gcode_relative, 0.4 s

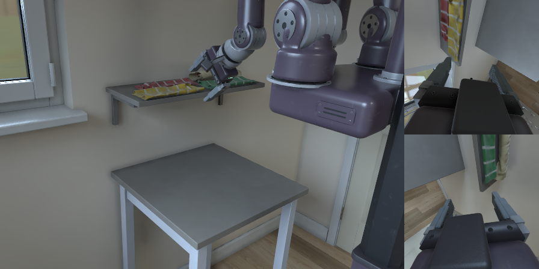R 415 -277 1192, 74 -2 -67, 67 -3 74, 91. L 413 143 1197, 75 1 -66, -66 -2 -75, 92. Base. Camera -332 803 1407, 70 -63 -35, -66 -75 5

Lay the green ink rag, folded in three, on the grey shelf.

T1 G91 G1 X-23.8 Y7.4 Z-11.2 A0.0 B2.4 C-0.9 S91.5
T2 G91 G1 X-22.7 Y65.2 Z-14.9 A0.0 B2.2 C0.8 S91.6
